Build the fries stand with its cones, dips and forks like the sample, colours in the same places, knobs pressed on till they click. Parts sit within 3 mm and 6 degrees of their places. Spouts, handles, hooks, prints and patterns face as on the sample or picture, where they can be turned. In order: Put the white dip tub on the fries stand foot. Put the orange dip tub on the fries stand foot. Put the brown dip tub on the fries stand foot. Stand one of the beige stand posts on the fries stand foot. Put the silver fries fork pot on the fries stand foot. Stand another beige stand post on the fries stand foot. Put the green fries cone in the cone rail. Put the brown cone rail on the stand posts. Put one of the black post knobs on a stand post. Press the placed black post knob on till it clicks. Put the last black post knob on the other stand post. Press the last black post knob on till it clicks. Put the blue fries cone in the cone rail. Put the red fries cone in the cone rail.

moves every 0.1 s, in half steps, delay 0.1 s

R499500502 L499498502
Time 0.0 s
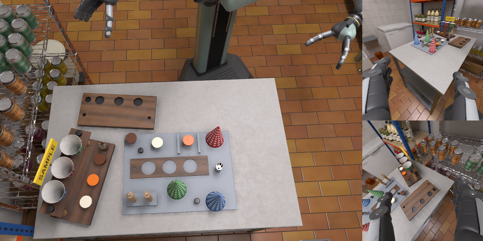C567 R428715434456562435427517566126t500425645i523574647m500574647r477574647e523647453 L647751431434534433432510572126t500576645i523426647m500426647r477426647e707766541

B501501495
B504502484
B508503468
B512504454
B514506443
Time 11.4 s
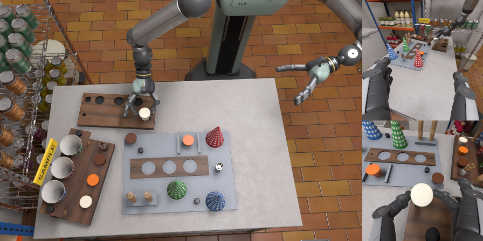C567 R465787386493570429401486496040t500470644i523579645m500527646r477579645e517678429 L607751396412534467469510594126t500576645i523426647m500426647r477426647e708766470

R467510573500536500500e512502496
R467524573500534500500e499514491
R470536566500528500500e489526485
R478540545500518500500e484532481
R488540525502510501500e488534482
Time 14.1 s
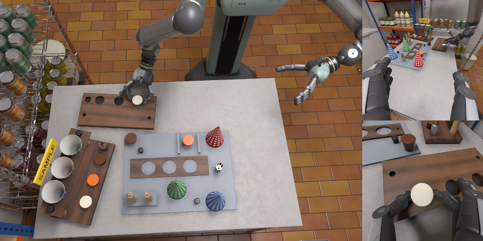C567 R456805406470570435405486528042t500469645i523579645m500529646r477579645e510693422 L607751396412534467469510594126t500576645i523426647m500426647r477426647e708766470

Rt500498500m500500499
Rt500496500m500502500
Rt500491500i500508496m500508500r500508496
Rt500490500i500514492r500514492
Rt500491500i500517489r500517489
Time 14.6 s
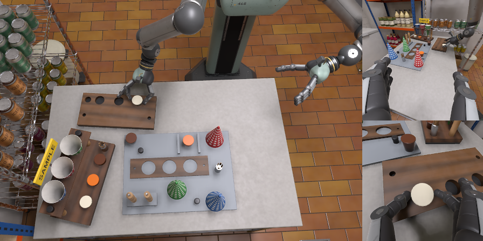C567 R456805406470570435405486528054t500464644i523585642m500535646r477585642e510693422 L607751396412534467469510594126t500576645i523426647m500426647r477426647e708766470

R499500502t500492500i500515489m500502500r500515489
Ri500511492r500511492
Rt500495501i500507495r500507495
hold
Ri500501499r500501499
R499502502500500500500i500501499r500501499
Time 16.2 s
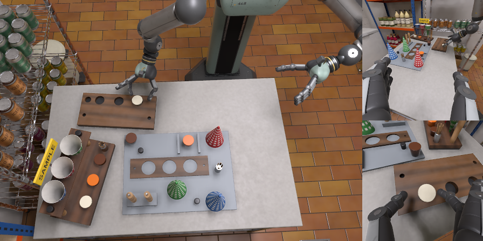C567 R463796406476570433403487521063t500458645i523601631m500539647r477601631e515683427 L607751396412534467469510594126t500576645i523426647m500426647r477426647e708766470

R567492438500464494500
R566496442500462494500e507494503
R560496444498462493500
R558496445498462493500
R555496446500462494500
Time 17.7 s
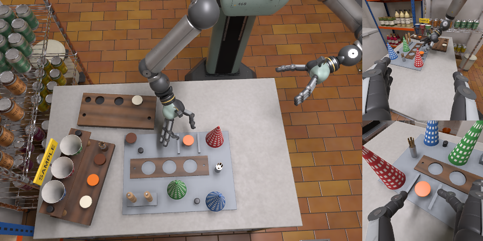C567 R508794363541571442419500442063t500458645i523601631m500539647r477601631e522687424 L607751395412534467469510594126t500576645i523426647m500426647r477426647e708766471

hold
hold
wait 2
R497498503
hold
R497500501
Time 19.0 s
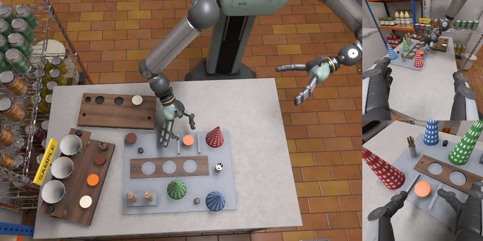C567 R508796363541571443419500442063t500458645i523601631m500539646r477601631e522688423 L607751396412534467469510594126t500576645i523426647m500426647r477426647e708766471

R510530491t500505499i500500499m500493499r500500499e520542482
R510530491t500503500i500502498m500499500r500502498e517538485
R510526491m500496500
R507524492m500502501
R506520491e510528491
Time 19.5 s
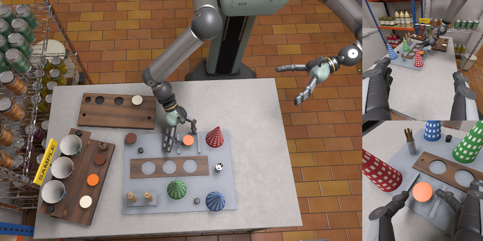C567 R511803360541571443419500442056t500461645i523599632m500535646r477599632e525697420 L607751395412534467469510594126t500576645i523426647m500426647r477426647e708766470

R504514495i500504496m500502500r500504496e516530491
R503510497e516524493
Re508514497
R501500503
hold
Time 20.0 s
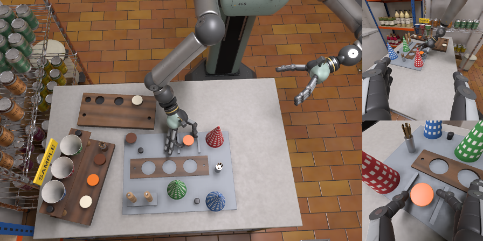C567 R512806358541571443419500442058t500461645i523599632m500537647r477599632e528701419 L607751395412534467469510594126t500576645i523426647m500426647r477426647e708766470

Rt500502500i500504497m500498500r500504497
Rt500505500m500495500
Rt500509500m500491500
Rt500511500m500489500
Rt500512500m500489500
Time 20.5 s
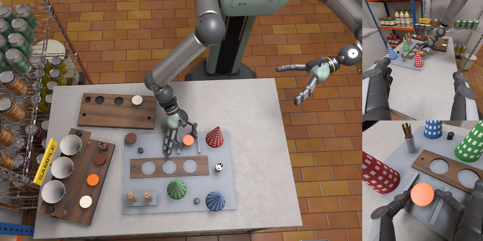C567 R512806358541571442419500442044t500468645i523602629m500529647r477602629e528701419 L607751395412534467469510594126t500576645i523426647m500426647r477426647e708766470

Rt500504499i500499501m500495499r500499501
Rt500505498i500495504m500491497r500495504
Rt500505498i500494505m500490497r500494505
Rt500508498i500494505m500488497r500494505
Ri500494505m500489498r500494505
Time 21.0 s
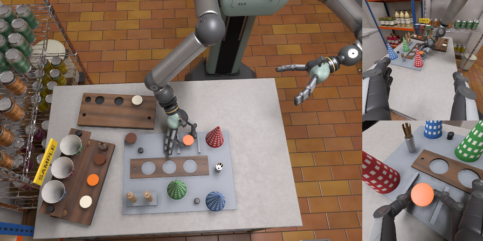C567 R512806358541571442419500442038t500471645i523597634m500527646r477597634e528701419 L607751395412534467469510594126t500576645i523426647m500426647r477426647e708766470

Ri500494505r500494505
Ri500493505r500493505
hold
R499496502
R499490502i500496502r500497502
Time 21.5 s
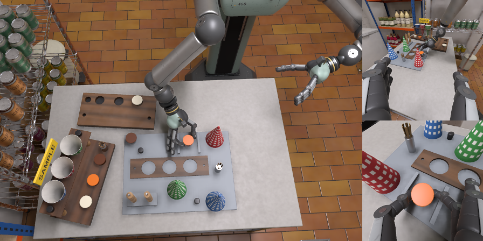C567 R512806358541571442419500442037t500471645i523589640m500526647r477589640e528701419 L607751395412534467469510594126t500576645i523426647m500426647r477426647e708766470

R497480503500502500500
R488458508500506500500i500496502r500497502
R478438517500512500500i500495503
R460430530500522500500
R444434538500530500500
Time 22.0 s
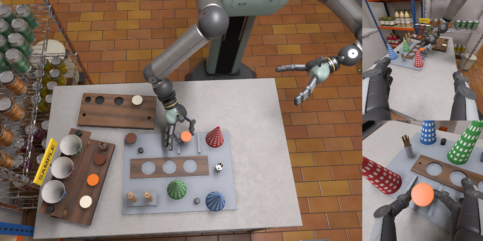C567 R507794362535571439413500450037t500471645i523583643m500526647r477586642e531692422 L607751395412534467469510594126t500576645i523426647m500426647r477426647e708766470

R434446543500536500500e502450522
R431462544500536500500
R431472546500538500500
R433482545500538500500
R436486542500538500500
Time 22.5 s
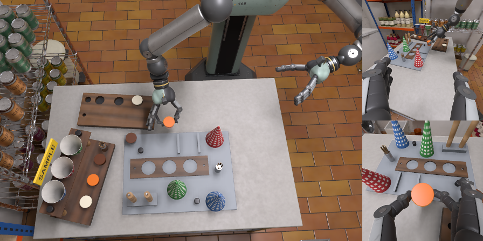C567 R489784373512571430402500482037t500471645i523582644m500526647r477586642e532682427 L607751396412534467469510594126t500576645i523426647m500426647r477426647e708766471

R436492542500538500500
R439494541500536500500e504494506
R438496542500538500500e509496506
R438498542500538500500e514502501
R439500541500538500500e519508497
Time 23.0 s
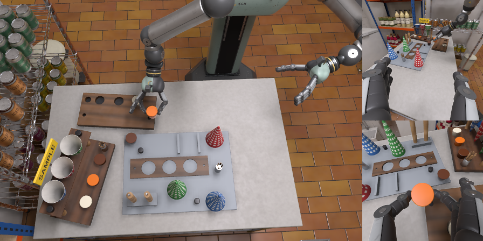C567 R471783385488571431402500518037t500471645i523582644m500526647r477586642e533680429 L607751396412534467469510594126t500576645i523426647m500426647r477426647e708766470

R440504539500538500500e517512496
R436506542502538501500e513514494
R431508544499538502500e510518491
R429510545499538502500e503522488
R427518549500538500500
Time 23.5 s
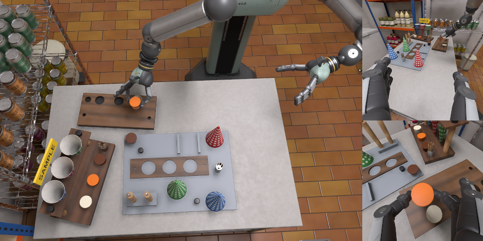C567 R453785396464571439414500551037t500471645i523582644m500526647r477586642e534683427 L607751396412534467469510594126t500576645i523426647m500426647r477426647e708766470

R423522549500536500500
R426530546502532501500
R435536541502526501500e471538480
R457540528500516500500
R476538517500508500500
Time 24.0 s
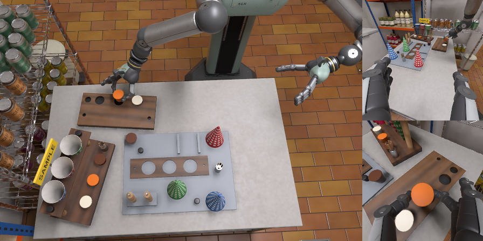C567 R436794407450571451430500571037t500472645i523582644m500526647r477586642e527693422 L607751395412534467469510594126t500576645i523426647m500426647r477426647e708766470

R490528509
R499518504
hold
R501500503
hold
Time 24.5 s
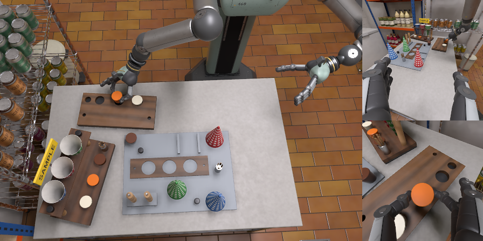C567 R435799408449571452431500572037t500472645i523582644m500526647r477586642e526697420 L607751395412534467469510594126t500576645i523426647m500426647r477426647e708766470

hold
hold
R499502502
R499506502
R499514502
R499522502
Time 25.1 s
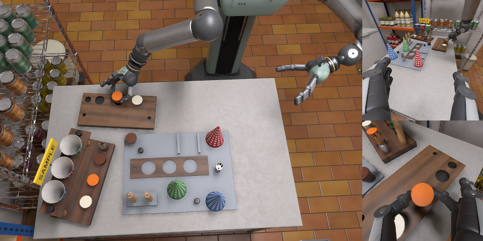C567 R435800408449571452431499572037t500472645i523582644m500526647r477586642e526698419 L607751396412534467469510594126t500576645i523426647m500426647r477426647e708766470

R500524500
R500520500
R499512502
R499508504t500505499m500492498
Rt500502500m500497500
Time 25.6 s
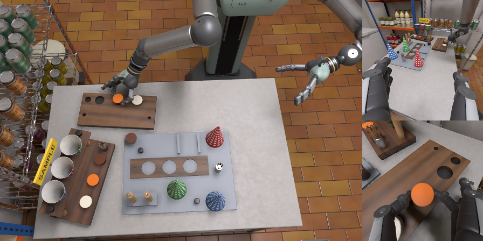C567 R435805408449571452431499572037t500471645i523582644m500527647r477586642e525703418 L607751395412534467469510594126t500576645i523426647m500426647r477426647e708766470

Rt500499500m500501500
hold
Rt500499500
Rt500499500m500501500
Rt500497500m500503500
